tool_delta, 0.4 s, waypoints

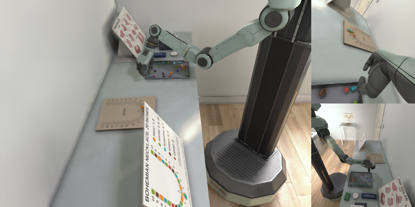R -120 803 1222, -9 99 6, -59 -1 -81, 11, tips 22 35 129, 23 78 131, 8 52 90, -13 48 80. Base. Camera 859, -5 65 76, 100 8 0

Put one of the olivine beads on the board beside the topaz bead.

R462433514499496482499i500499500m500500500r500500499 B500500500
